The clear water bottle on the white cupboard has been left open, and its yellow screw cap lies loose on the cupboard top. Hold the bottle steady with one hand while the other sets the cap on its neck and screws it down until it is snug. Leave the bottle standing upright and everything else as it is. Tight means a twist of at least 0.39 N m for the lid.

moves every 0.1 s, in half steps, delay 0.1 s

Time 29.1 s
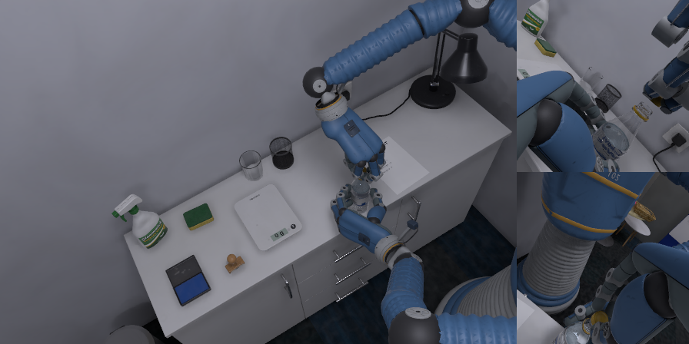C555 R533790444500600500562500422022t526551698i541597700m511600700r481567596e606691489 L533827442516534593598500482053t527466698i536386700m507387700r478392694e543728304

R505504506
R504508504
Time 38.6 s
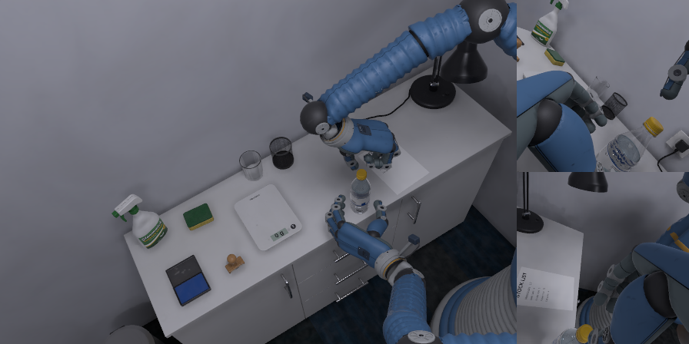C555 R538782444499600500599501515043t526540698i542609700m511609700r482565606e599675458 L530821426516535592599500483086t526481698i537370700m507369700r478369694e543722292

R558434495 L488470429
R546450498 L491478443
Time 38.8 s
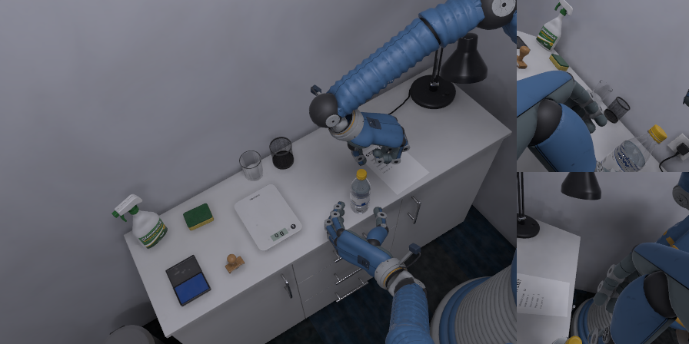C555 R543776443498600500599501515043t526540698i542609700m511609700r482565606e603668460 L529818419516535593599500483086t526481698i537370700m507369700r478369694e543719285

R534466499 L495484460
R520480500 L498490478
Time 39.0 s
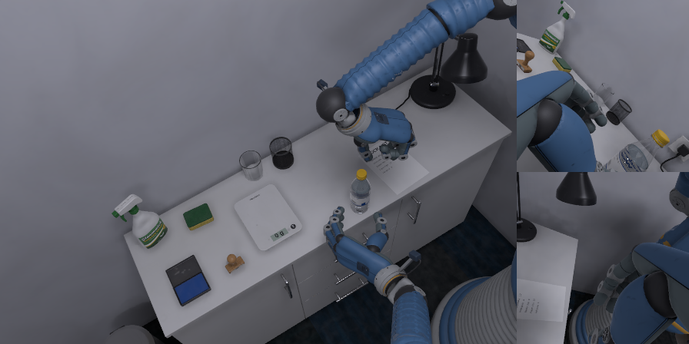C555 R547772443498600500599501515043t526540698i542609700m511609700r482565606e607663462 L528816414516535592599500483086t526481698i537370700m507369700r478369694e544717279

hold
hold
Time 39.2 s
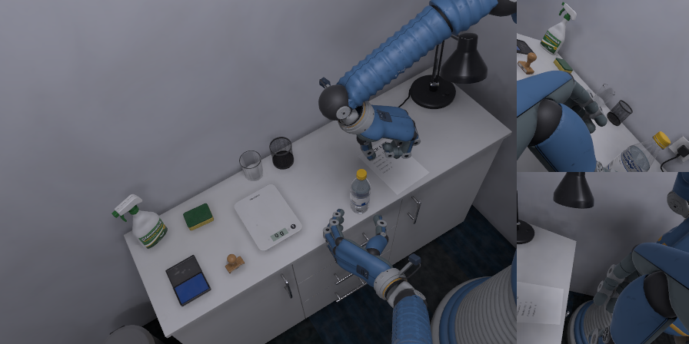C555 R548770443499600500599501515043t526540698i542609700m511609700r482565606e608661463 L528816413516534592598500483086t526481698i537370700m507369700r478369694e544716276

hold
hold
